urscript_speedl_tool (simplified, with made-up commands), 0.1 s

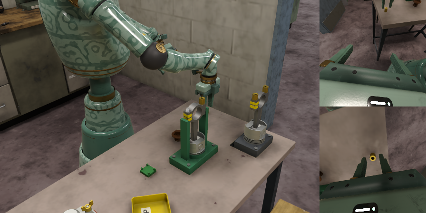R 174 721 1185, 0 100 0, 68 0 73, 36. L 38 680 1512, 49 57 -66, -86 20 -47, 110. Base. Camera 1555, -2 52 86, 100 4 0

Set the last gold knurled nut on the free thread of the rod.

right: speedl(in_tool([-0.001, 0.005, 0.037, 0.00, 0.00, 0.00]), a=5)
right: rq_move(171)
left: speedl(in_tool([0.000, 0.000, 0.000, 0.00, 0.00, 0.00]), a=5)
left: rq_move(0)
set_base([0.000, 0.000, 0.00])
